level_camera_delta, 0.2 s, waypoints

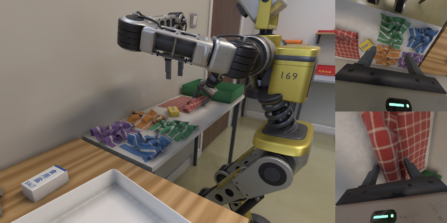R 196 379 1199, -41 87 29, -71 -50 50, 69. L 31 161 868, 0 100 0, -58 0 -82, 79. Base. Camera 413, 0 35 94, 100 -1 0

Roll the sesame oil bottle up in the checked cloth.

R499501500 L500500500 B500500500
